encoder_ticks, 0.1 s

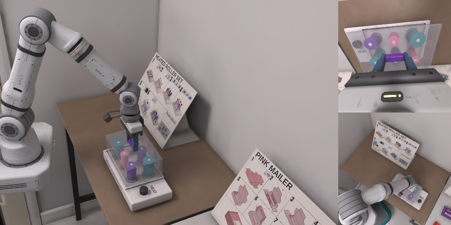R joints 13 14 120 1 43 -29, 484 -92 155, 5 1 -100, -26 97 0, 50. Torso joints 524. Base. Camera 349 -1252 1085, 19 81 -56, 98 -19 5
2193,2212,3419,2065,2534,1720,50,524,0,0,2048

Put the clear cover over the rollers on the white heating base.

2196,2211,3426,2070,2527,1714,40,524,0,0,2048
